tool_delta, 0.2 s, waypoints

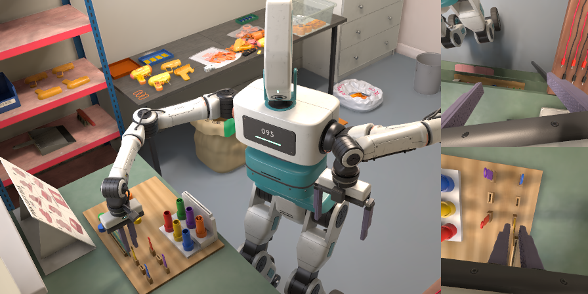R -402 1154 1037, 0 100 0, -81 0 -59, 18. L 254 975 907, 0 100 0, 79 0 -61, 128. Base. Camera 1259, -5 60 80, 100 9 0

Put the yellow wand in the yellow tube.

R500500502500500500482 L500500500 B500500500
